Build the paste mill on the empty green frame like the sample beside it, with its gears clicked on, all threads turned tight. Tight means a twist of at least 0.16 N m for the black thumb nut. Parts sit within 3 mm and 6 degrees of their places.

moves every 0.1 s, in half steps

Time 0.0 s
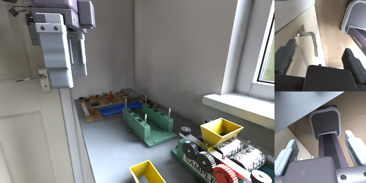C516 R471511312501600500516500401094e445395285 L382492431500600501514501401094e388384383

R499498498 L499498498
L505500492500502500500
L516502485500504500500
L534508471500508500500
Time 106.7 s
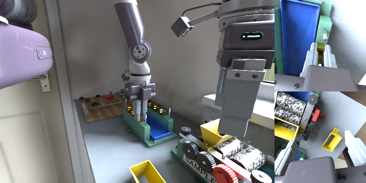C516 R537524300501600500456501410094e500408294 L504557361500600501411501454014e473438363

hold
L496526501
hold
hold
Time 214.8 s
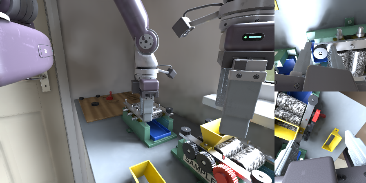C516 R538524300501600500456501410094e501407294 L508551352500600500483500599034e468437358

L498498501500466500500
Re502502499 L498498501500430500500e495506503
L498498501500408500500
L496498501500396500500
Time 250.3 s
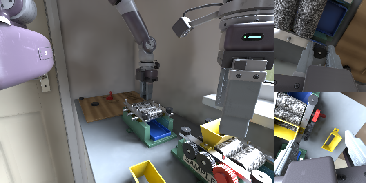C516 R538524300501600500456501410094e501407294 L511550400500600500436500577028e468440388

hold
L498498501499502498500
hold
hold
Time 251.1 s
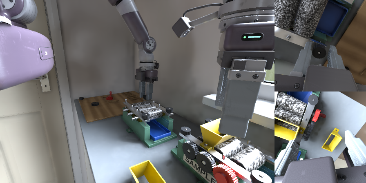C516 R538524300501600500456501410094e501407294 L511550401500600500434500575034e468440388

L497498499503406501500
L498498501503398501500
L498498501500394500500
L497498499500392500500
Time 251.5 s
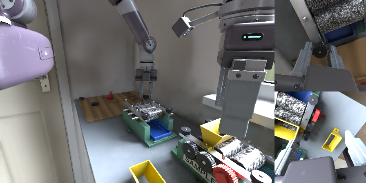C516 R538524300501600500456501410094e501407294 L511550401500600500400500498034e469440388

L497498499500390500500
L498498501502392499500
L498498501502392499500
L497498499500390500500
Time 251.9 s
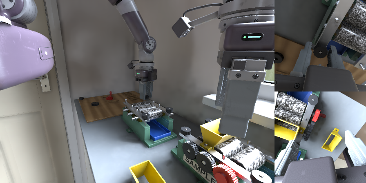C516 R538524300501600500456501410094e501407294 L511550401500600500434500425034e469439388

L497498499500390500500
L497500499500392500500
L497500499500394500500
L497498499500392500500
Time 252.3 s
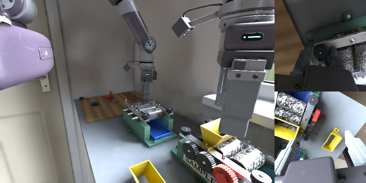C516 R538524300501600500456501410094e501407294 L511551400500600500500500400034e469439388

L498498501500390500500
L498498501500392500500
L497498499500392500500
L497498499500392500500
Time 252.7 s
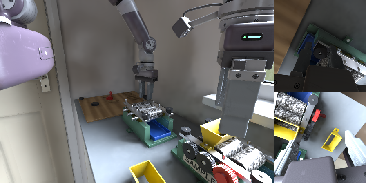C516 R538524300501600500456501410094e501407294 L511550401500600500574500433034e469439388

L498498501502390499500
Re503502501 L497498499503390501500e496506498
L497498499500392500500
L498498501500392500500
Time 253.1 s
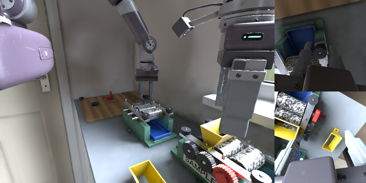C516 R538524300501600500456501410094e501407294 L511550401500600500598500520034e468440388

L498498501500392500500
L497498499502392499500
L497498499502392499500
L497498499502394499500
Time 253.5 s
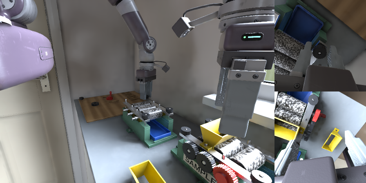C516 R538524300501600500456501410094e501407294 L511550401500600500552500585034e468440388

L497500499500402500500
L498500501500418500500
L498498501500454500500
L497498499500484500500
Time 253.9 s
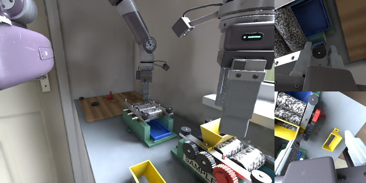C516 R538524300501600500456501410094e501407294 L511550401500600500507500600034e468440388

L497498499
L497498499500502500479
hold
hold
hold
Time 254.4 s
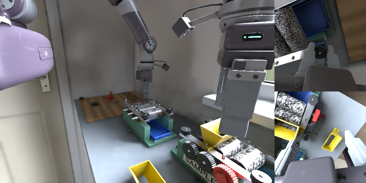C516 R538524300501600500456501410094e501407294 L511550400500600500506500600023e468440388

L498498501502506499500
L498498501502534499500
L498498501500566500500
L498498501500590500500
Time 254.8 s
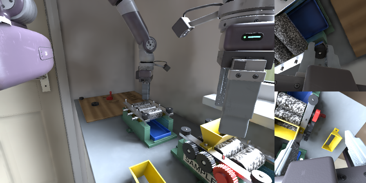C516 R538524300501600500456501410094e502407294 L511550400500600500531500595023e469440388

L498498501499604498500
L498498501499608498500
L498498501500606500500
L498498501498608501500
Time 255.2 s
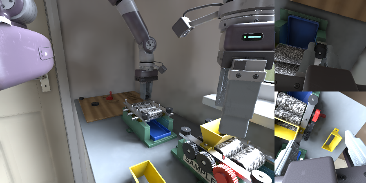C516 R538524300501600500456501410094e502407294 L511550400500600501590500544023e469440388

L497498502497610499500
L497498502498610501500
L497498502498608501500
L497498502498608501500
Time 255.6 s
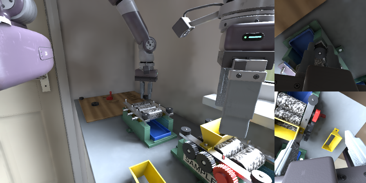C516 R538524300501600500456501410094e502407294 L512550400500600500593500463023e469440388

L497498502498608501500
L497498502498608501500
L497498502500608500500
L497498502500610500500
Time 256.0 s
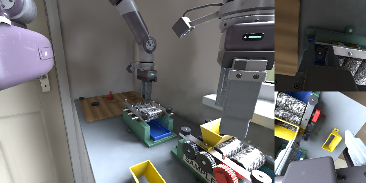C516 R538524300501600500456501410094e502407294 L512551400500600500536500407023e469439388

L497498502498610501500
L497498502500610500500
Re503502501 L497498502500610500500e494506499
L497498502498610501500
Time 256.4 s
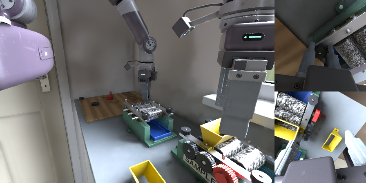C516 R538524300501600500456501410094e502407294 L512551400500600500455500411023e468440388

L497496502498608501500
L497496502498608501500
L497496502500608500500
L497496502500608500500
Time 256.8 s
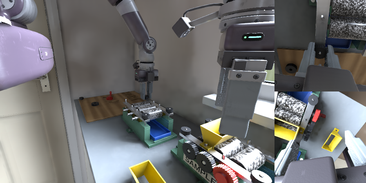C516 R538524300501600500456501410094e502407294 L512551400500600500404500473023e468440388

L497496502498608501500
L497496502498608501500
L497496502498606501500
L497496502500598500500
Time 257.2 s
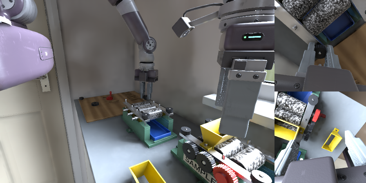C516 R538524300501600500456501410094e502407294 L511551400500600500415500552023e468440388

L497496502500580500511
L497496502500548500500
hold
hold
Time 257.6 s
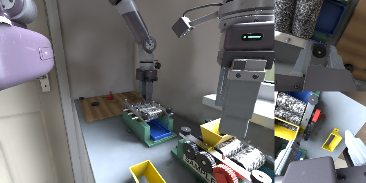C516 R538524300501600500456501410094e502407294 L511550400500600500441500581034e468439388

hold
hold
L498498501500466500500
L498498501500430500500
L497500499500408500500
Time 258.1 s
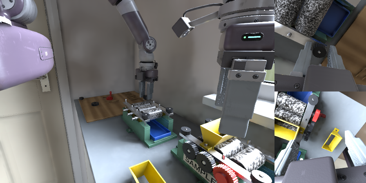C516 R538524300501600500456501410094e502407294 L511550401500600500422500563034e468440388

L497500499500398500500
L497498499500392500500
L497498499502392499500
L498498501502390499500
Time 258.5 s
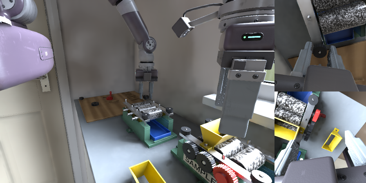C516 R538524300501600500456501410094e502407294 L511550401500600500400500498034e468440388

L498498501500392500500
L497498499500392500500
L497498499500392500500
L497498499500390500500
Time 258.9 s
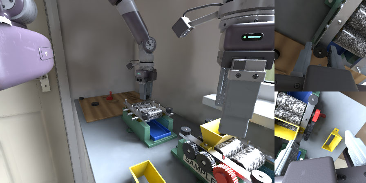C516 R538524300501600500456501410094e502407294 L511550400500600500442500418034e469439388

L497498499500390500500
L497498499500392500500
L498498501500394500500
L498498501501392502500
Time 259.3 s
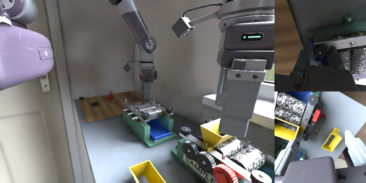C516 R538524300501600500456501410094e502407294 L511550400500600500521500402034e469439388

L498498501500390500500
L497498499502392499500
L497498499502392499500
L497498499500392500500
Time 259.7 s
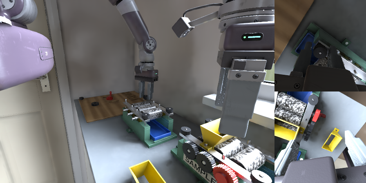C516 R538524300501600500456501410094e502407294 L511550400500600500586500450034e469439388

L497498499500392500500
Re503502501 L498498501500392500500e494506499
L498498501502392499500
L498498501502392499500
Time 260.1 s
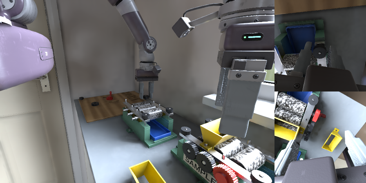C516 R538524300501600500456501410094e502407294 L512550401500600500596500530034e468440388

L497500499500392500500
L497500499500392500500
L497498499502394499500
L497498499502402499500
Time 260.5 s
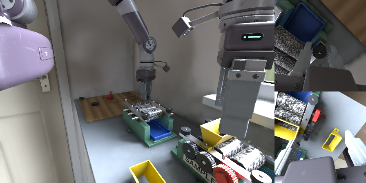C516 R538524300501600500456501410094e502407294 L511550400500600500552500585034e468440388

L497498499500418500500
L498498501500452500500
L498498501
hold
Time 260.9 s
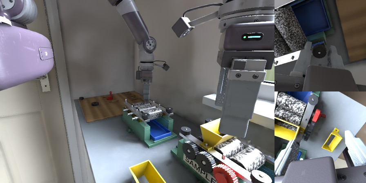C516 R538524300501600500456501410094e502407294 L511550401500600500505500600034e468440388

L497498499500500500479
hold
hold
hold
